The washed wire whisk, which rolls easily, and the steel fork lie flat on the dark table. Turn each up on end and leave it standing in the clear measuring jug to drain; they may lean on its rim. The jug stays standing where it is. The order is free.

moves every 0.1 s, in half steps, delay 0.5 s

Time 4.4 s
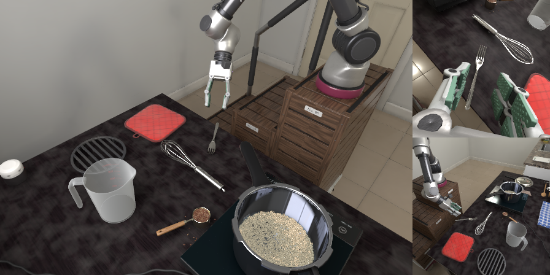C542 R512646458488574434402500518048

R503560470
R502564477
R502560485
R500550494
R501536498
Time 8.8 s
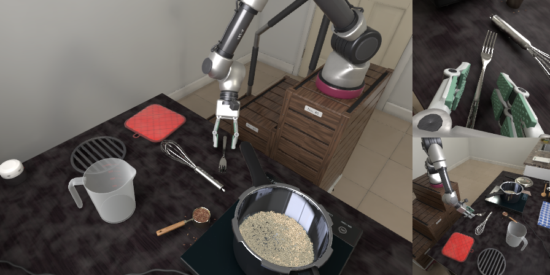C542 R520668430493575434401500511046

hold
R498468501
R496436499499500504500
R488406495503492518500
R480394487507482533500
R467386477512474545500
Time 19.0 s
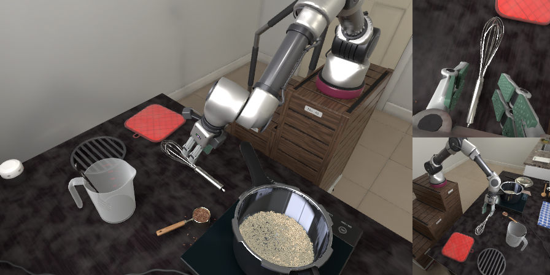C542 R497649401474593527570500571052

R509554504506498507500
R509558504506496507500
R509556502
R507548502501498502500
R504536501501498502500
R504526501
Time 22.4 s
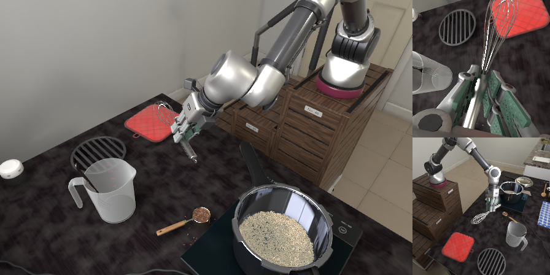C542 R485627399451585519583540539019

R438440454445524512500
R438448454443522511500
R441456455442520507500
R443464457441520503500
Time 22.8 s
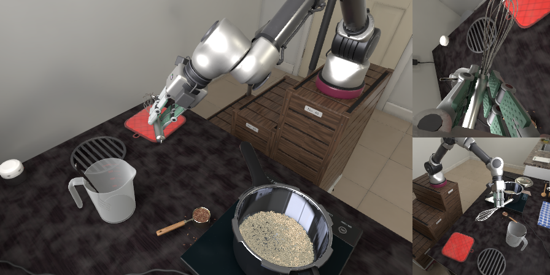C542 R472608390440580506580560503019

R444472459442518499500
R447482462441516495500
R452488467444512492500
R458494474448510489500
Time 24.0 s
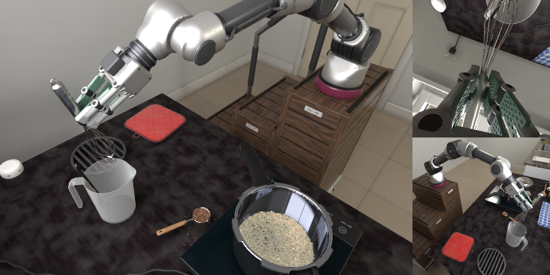C542 R441590365433559455562512423019

R502498501
hold
hold
hold
R499520502503500497500
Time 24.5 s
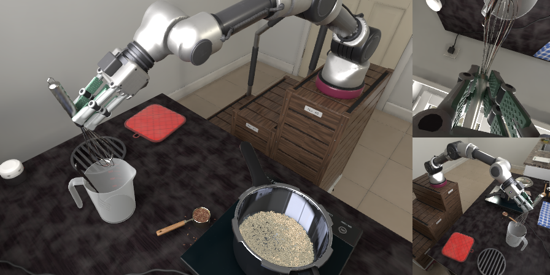C542 R441590365433558453562508422019

R498544499505500497500
R496566493507500494500
R496570491509500496500
R494582491509500494500
R494584491509500496500
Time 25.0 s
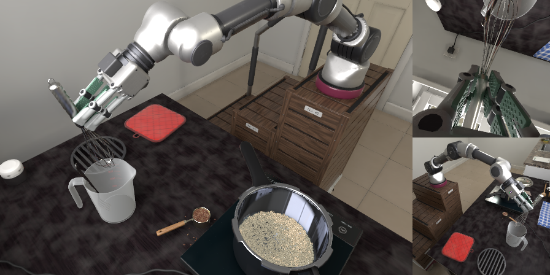C542 R441590365433558453562509422019

R494580493507500496500
R495570495507500496500
R495556497505500497500
R498542499503500497500
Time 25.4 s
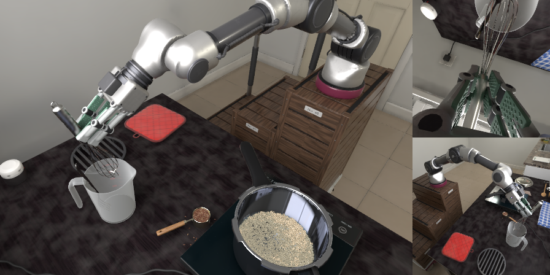C542 R440603363435562456562510422019

R500520500
R501504502
hold
hold
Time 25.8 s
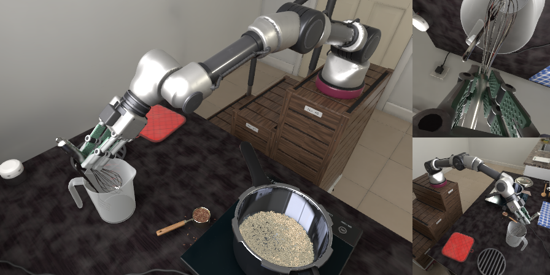C542 R439620361437567460563513423019

R503512503
R505526503
R507530502
R505524503
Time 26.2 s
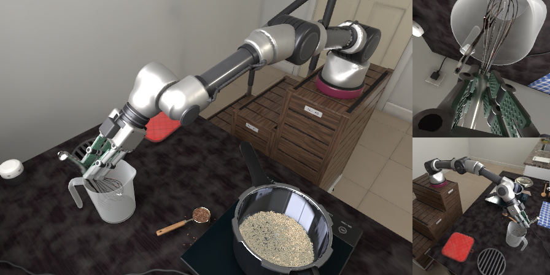C542 R438625360438569462563513423019

R503514503
R503510503
hold
R501502504
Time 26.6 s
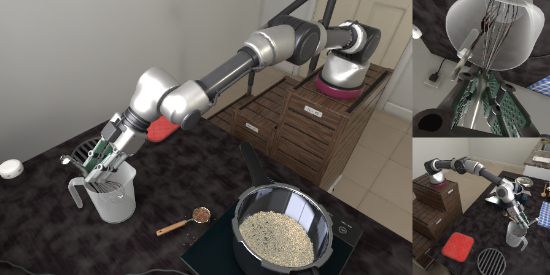C542 R438629360438569462563513423019

hold
hold
R501502504500500500513
hold
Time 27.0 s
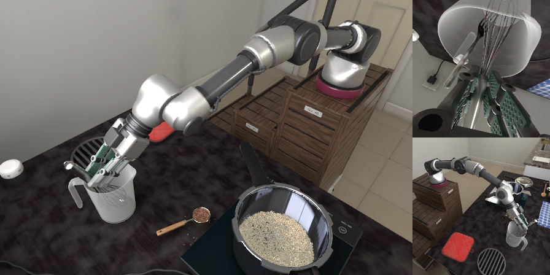C542 R439632360438568462563514423019

hold
hold
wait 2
R503494503
R512482507
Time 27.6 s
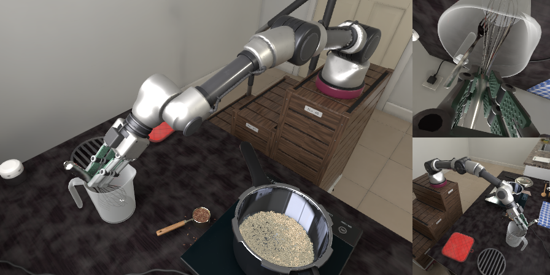C542 R439632360438569462563514423019

R522468515
R535450524
R543440530499500498524
R552428532
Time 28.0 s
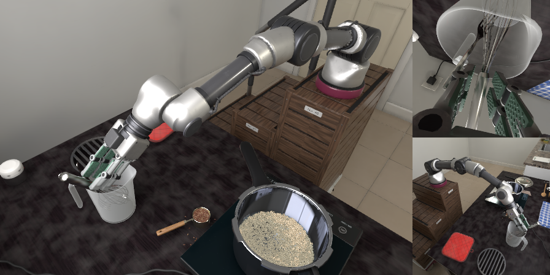C542 R439633360438569462563514423032

R555422535499500498540
R557424535502498499540
R550430533502498499540
R542442526502500499538
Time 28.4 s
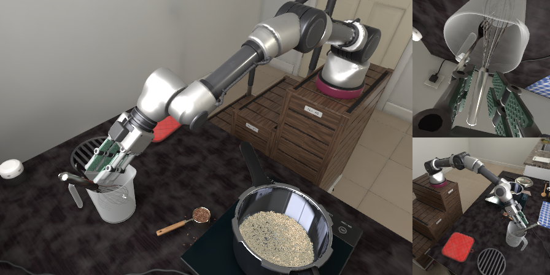C542 R443628363438568462563514423032

R530454521
R518474512499500498500
hold
hold
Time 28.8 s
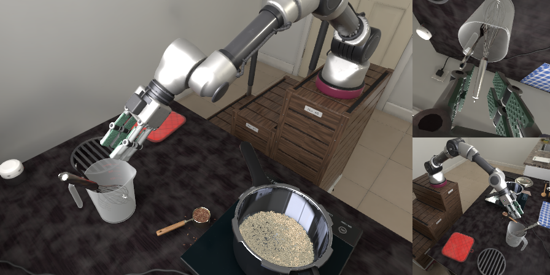C542 R453614369438568461563513423042

hold
hold
hold
hold
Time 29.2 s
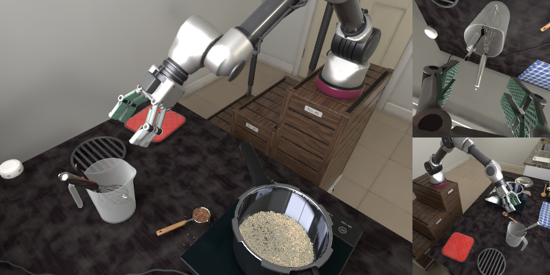C542 R460605373438569461563514424080

hold
R499496504
hold
hold
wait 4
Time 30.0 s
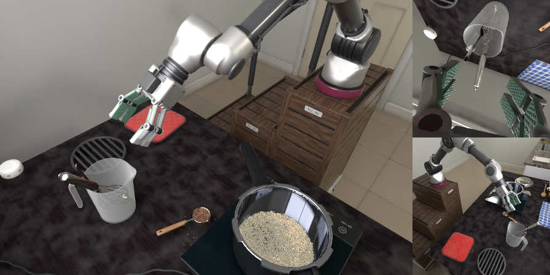C542 R460605373439569461563513424080

hold
hold
hold
hold
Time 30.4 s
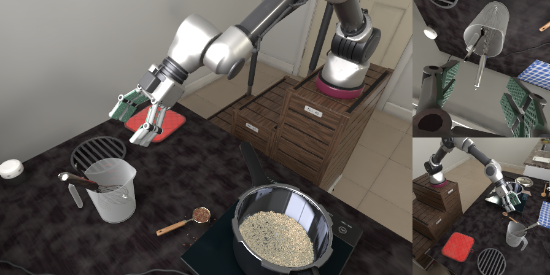C542 R460605373439569461563513424080

hold
hold
hold
hold
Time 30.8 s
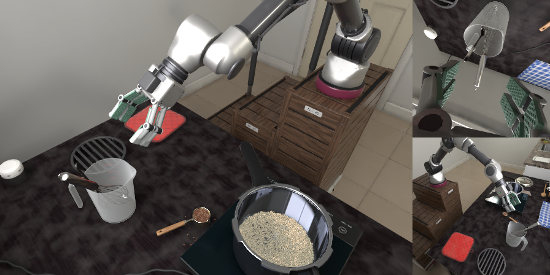C542 R460605373439569461563513424080

done
